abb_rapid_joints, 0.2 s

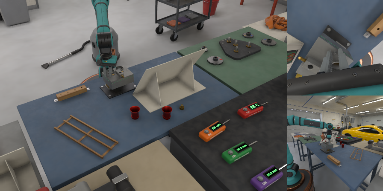R joints 0 -9 108 0 81 -164, 562 -2 126, 0 0 -100, -27 -96 0, 17. Base. Camera 1912 -6 1030, -77 12 -62, 16 99 0
MoveAbsJ [0.2,-9.1,108.3,-0.1,80.8,-164.2], vmax, fine, tool0;
g_MoveTo 17.2;
Set_base [0.0,0.0,0.0];

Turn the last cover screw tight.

MoveAbsJ [0.1,-9.1,108.3,0.0,80.8,-141.7], vmax, fine, tool0;
g_MoveTo 0.2;
Set_base [0.1,-0.2,0.0];
